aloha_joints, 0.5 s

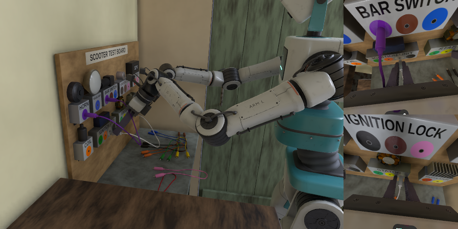R joints 66 -1 -51 48 28 -65 30, 746 -28 934, 62 11 -78, 17 -99 0, 26. L joints 57 14 -45 73 18 -85 44, 697 170 935, 57 14 -81, 19 -98 -3, 11. Torso joints 391. Base. Camera 211 958 1320, 31 -89 -33, -94 -33 3
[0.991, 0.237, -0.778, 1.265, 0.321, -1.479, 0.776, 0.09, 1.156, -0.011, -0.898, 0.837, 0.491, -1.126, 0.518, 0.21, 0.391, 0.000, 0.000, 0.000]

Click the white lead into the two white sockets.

[0.903, 0.302, -0.808, 1.434, 0.211, -1.422, 0.850, 0.00, 1.158, -0.015, -0.898, 0.823, 0.492, -1.118, 0.512, 0.21, 0.391, 0.000, 0.000, 0.000]
